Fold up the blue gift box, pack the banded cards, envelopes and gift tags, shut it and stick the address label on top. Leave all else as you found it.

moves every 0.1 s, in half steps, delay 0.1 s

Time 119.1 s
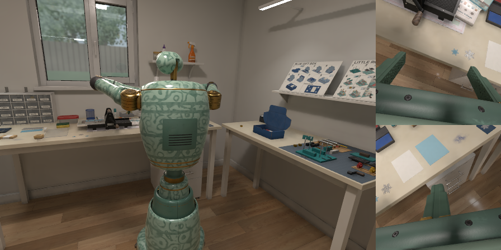C514 R473572642499571571600500502000e543522635 L397572621460571558582500557110e356516573

B485551573
B486549570
B486546567
B487543563
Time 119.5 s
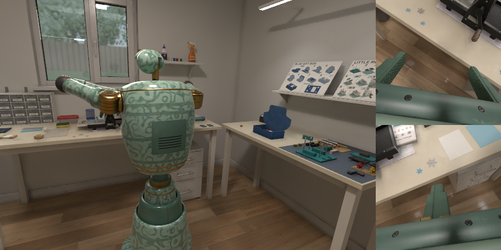C514 R429572625484571569597500523000e498522633 L360572588448571548568500574110e330516532

B489541558
B490537553
B491533547
B492529541
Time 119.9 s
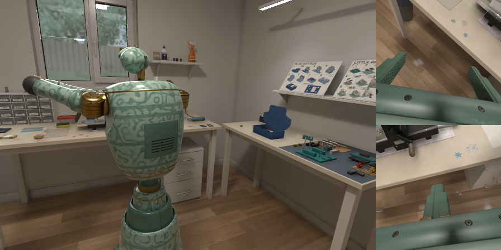C514 R398572605472571565592500539000e464522625 L336572558441571538554500584110e315516496

R504498500 B493525535
B495520529
B497515522
B498510515
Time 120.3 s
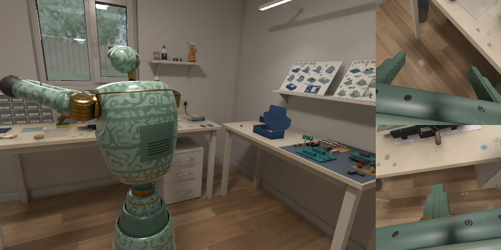C514 R381572591466571562588500548000e443522616 L325572538437571532546499589110e310516472

B498506507
hold
hold
hold
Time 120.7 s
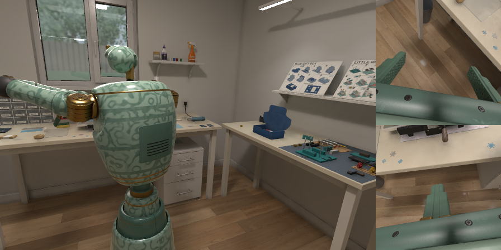C514 R379572588465571561587500550000e438522614 L323572534437571531544500590110e309516466

hold
hold
hold
hold
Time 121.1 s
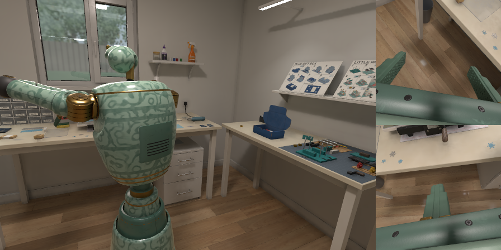C514 R379572589465571561587500550000e438522614 L323572534437571531544500590110e309516466

hold
B501502498
B504505496
B506508493
B508511491
